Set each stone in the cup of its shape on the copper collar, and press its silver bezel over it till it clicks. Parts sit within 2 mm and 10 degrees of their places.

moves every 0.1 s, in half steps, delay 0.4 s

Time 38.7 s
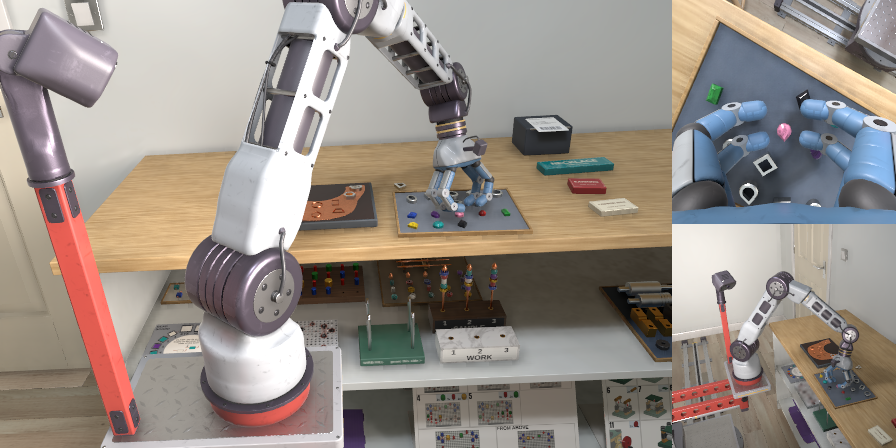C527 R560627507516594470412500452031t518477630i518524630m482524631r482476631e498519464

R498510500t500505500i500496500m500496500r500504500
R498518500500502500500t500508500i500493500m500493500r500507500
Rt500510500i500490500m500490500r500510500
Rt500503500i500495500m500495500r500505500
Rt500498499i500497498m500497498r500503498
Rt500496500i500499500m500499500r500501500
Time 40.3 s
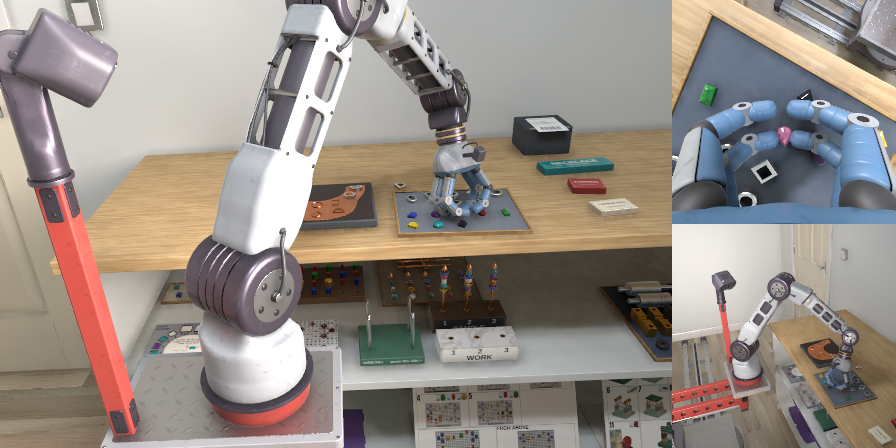C527 R560630507516594470412500453006t518487629i518509629m482514631r482486631e498520465

R399460497498518500500
R378470498498522500500
R370484499500524500500
R370496497500524502500
R370500497500524502500
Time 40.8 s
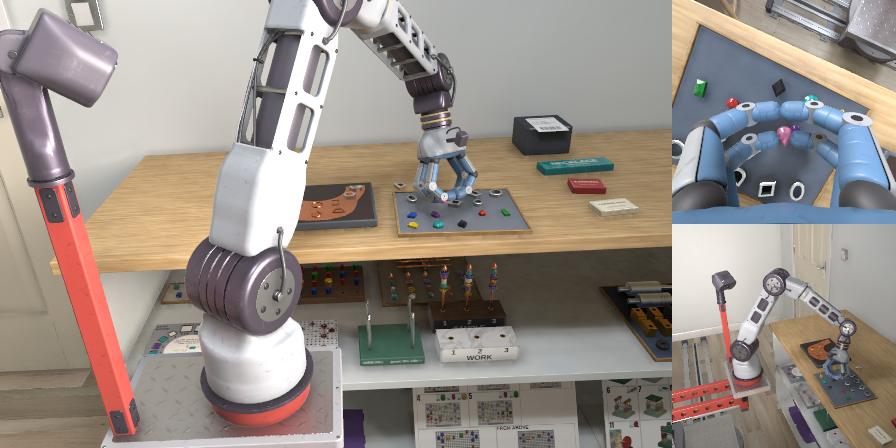C527 R549621507514594469408501460000t518490628i518505627m482514631r482486631e492516461

R370500497500524502500
R370500497500526502500
R376506498501524504500
R395520500501520504500
R422530500500516502500
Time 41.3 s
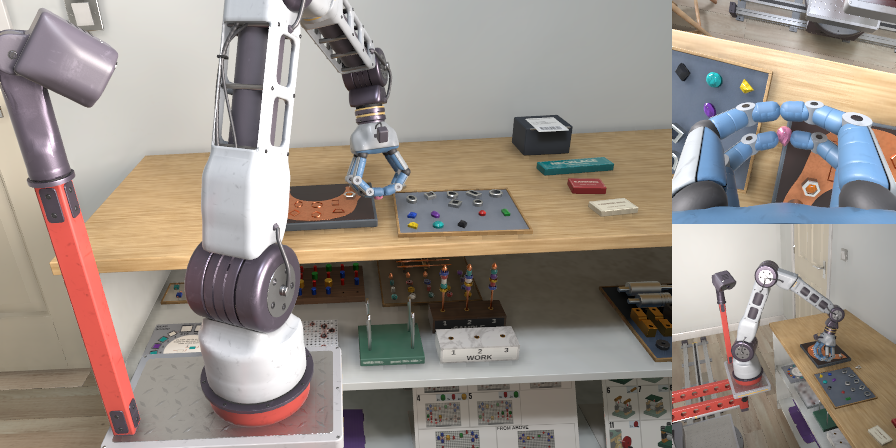C527 R513618507508594467402501480000t518490628i518505627m482514631r482486631e477510454

R453530501499510502500
R480522501
R494512499
hold
hold
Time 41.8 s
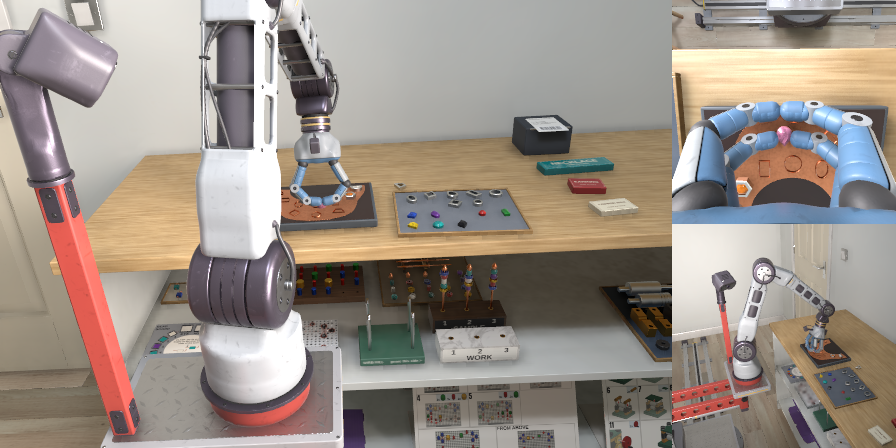C527 R485622507501594467400501498000t518490628i518505627m482514631r482486631e469508452

R500504502
R500508502502500500500
R500508502
R500504502
R500504502
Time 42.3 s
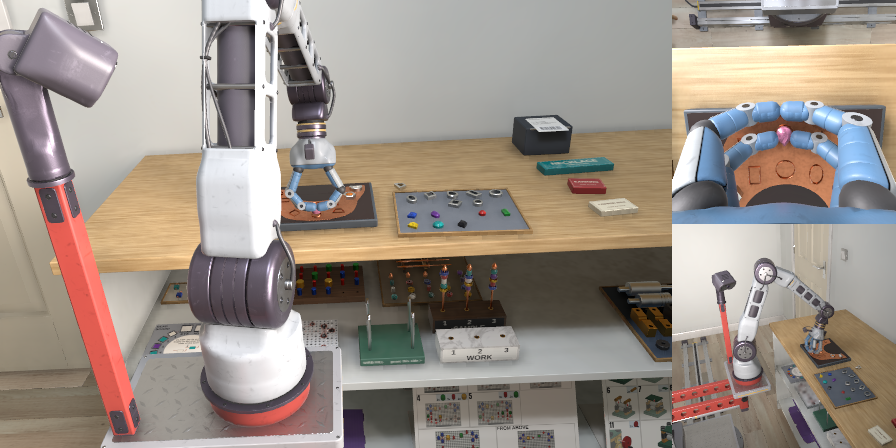C527 R484624507500594466400500499000t518490628i518505627m482514631r482486631e468509454

R500504500
hold
hold
R500502500i500501500m500491495
R500504500t500496502i500505501m500496497r500504497
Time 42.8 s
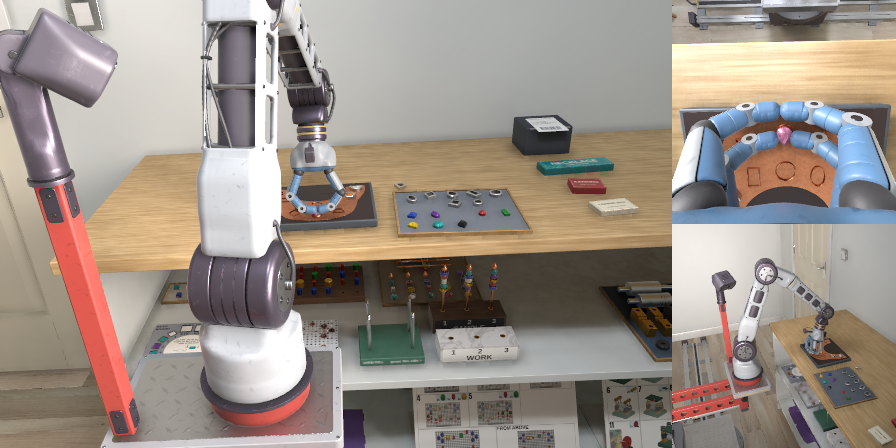C527 R484626507500594467400500499000t518490628i518505627m482514631r482486631e469509455

R500502500t500489503i500515503m500505499r500494499
R500498500t500484504i500520503m500512500r500488500
R500488500t500488501i500517502m500513501r500487501
R504476501i500510501
R527466508500496500500m500504500
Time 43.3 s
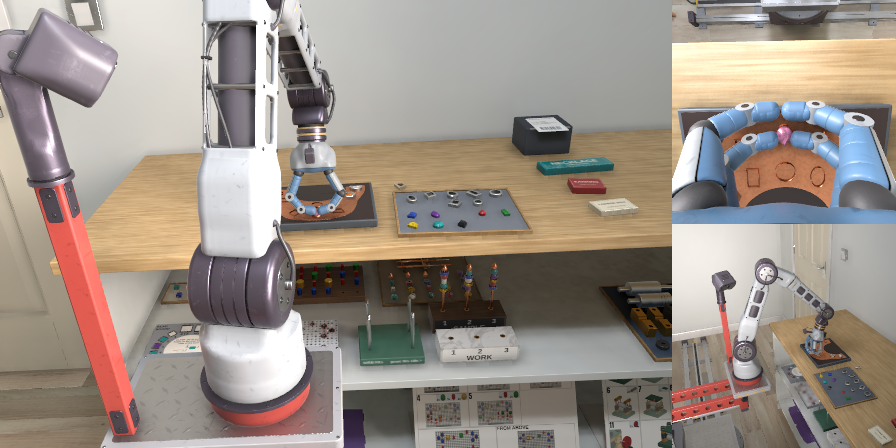C527 R484627507500594467400500499009t518485629i518510628m482515630r482486630e469509455

R556462518500490500500
R583474528500486500500
R600490532498484500500
R609498534498482499500
R609500536500480498500
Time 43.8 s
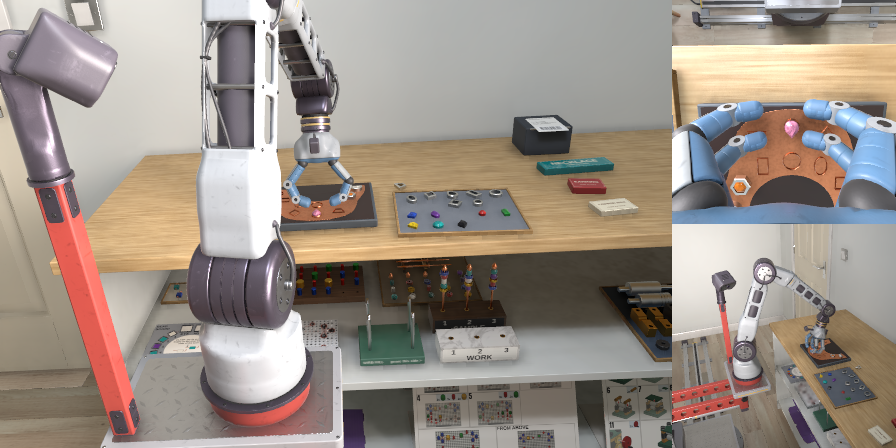C527 R488621509501594467400500497037t518473630i518527630m482527631r482473631e469508453

R609500536500480498500
R609500536500480498500
R609502536501480498500
R609504536501480498500
R609514536500480498500
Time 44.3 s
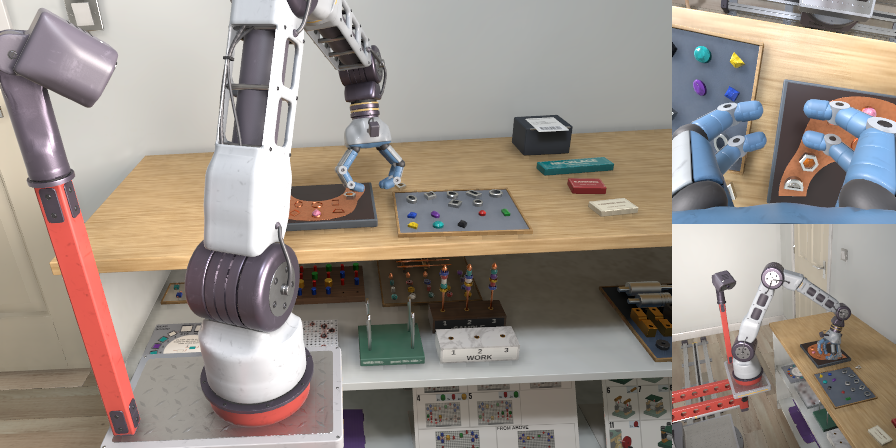C527 R519618518506594467402499479038t518473630i518527630m482527631r482473631e481514463

R607526537500480500500
R592534532502482500500
R571536524501486498500
R545530516
R520522508500496498500
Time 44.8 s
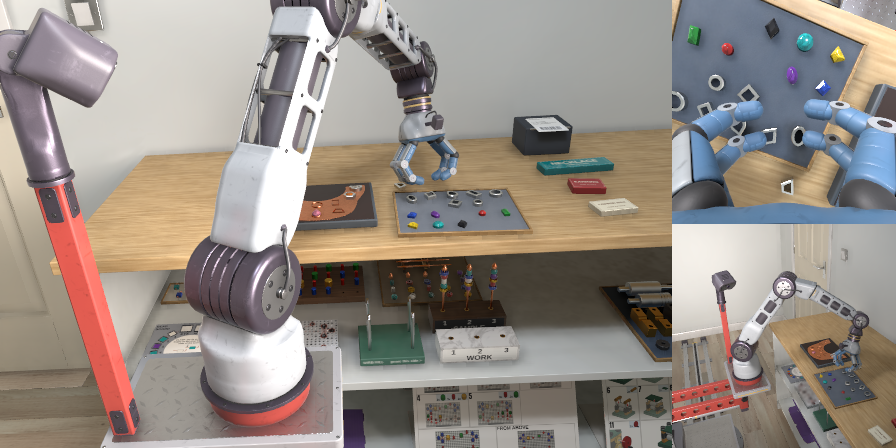C527 R549621527512594468408499462038t518473630i518527630m482527631r482473631e495524474

R505510503
hold
hold
hold
hold
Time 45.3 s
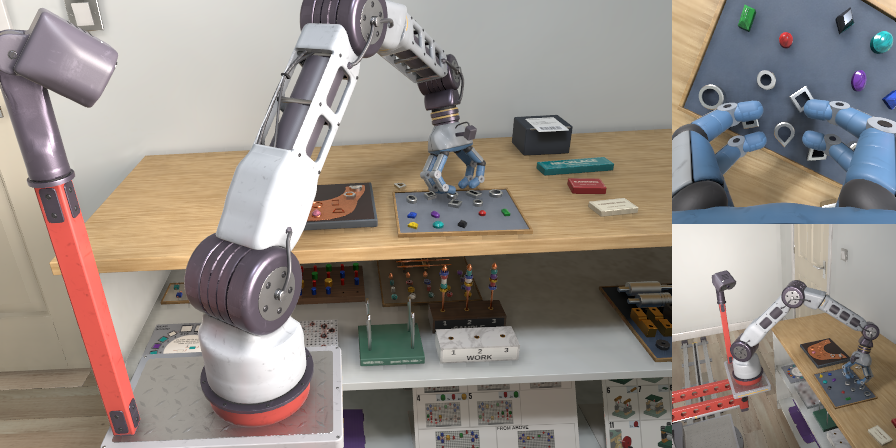C527 R560627531515594469411499455038t518473630i518527630m482527631r482473631e502530479

R500508502t500506500i500497500m500497500r500503500
R500516502t500509500i500493500m500493500r500507500
R500514500t500511500i500490500m500490500r500510500
Rt500509500i500489500m500489500r500511500
Rt500506500i500495500m500495500r500505500
Ri500495500m500500499r500505500
R500500500t500499500m500500499r500500499
